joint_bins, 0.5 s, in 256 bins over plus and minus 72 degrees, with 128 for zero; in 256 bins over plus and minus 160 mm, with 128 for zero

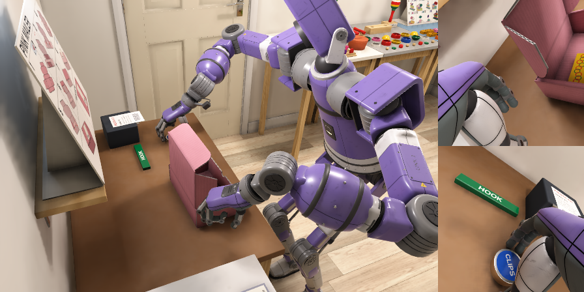R joints 103 83 -92 126 36 -55 72, 474 -324 816, 6 0 -100, 99 -15 6, 67, tips 15 3 124, 24 85 126, 6 85 126, -10 40 66. L joints 91 64 -53 116 76 -64 9, 518 198 912, 3 -3 -100, -79 61 -4, 42, tips 15 -18 124, 23 -75 125, 6 -75 125, -10 -41 66. Torso joints 347. Base. Camera 765 691 1538, -35 -73 -59, -91 41 2

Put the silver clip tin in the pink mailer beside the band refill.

128 128 128 128 128 128 128 118 128 128 128 128 122 128 128 121 128 128 128 128 128 128 128 128 128 128 128 110 128 128 128 128 128 128 128 128 128 128 128 128 128 128 128 128
